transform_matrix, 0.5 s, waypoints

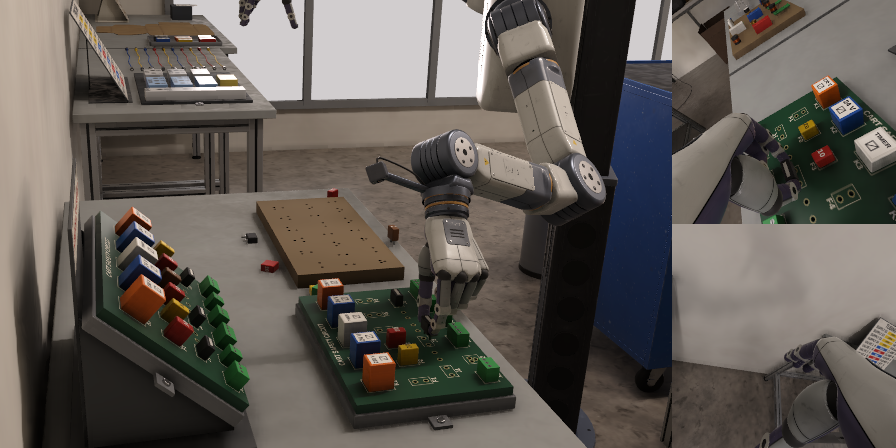R 614 -64 327, 0 0 -100, 100 0 0, 96, tips 15 -12 123, 21 106 124, 4 106 125, -13 107 122, -28 104 102. L 175 813 58, 16 7 -99, 42 -91 0, 11, tips 15 -30 124, 15 -66 125, 6 -45 62, -10 -42 56, -22 -42 51. Base. Camera 149 1815 554, 14 -93 -35, -99 -17 4
right matrix: 0.001 1.000 0.000 0.614 1.000 -0.001 0.000 -0.064 0.000 0.000 -1.000 0.327; gripper: 0.096; thumb: 0.015 -0.012 0.123; index: 0.021 0.106 0.124; middle: 0.004 0.106 0.125; ring: -0.013 0.107 0.122; little: -0.028 0.104 0.102
left matrix: 0.892 0.424 0.155 0.175 0.418 -0.906 0.075 0.813 0.172 -0.002 -0.985 0.058; gripper: 0.011; thumb: 0.015 -0.030 0.124; index: 0.015 -0.066 0.125; middle: 0.006 -0.045 0.062; ring: -0.010 -0.042 0.056; little: -0.022 -0.042 0.051
base: 0.000 0.000 0.000

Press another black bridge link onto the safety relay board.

left matrix: 0.896 0.416 0.155 0.176 0.408 -0.909 0.082 0.813 0.175 -0.010 -0.984 0.049; gripper: 0.000; thumb: 0.016 -0.043 0.120; index: 0.017 -0.053 0.121; middle: 0.006 -0.045 0.063; little: -0.021 -0.041 0.051
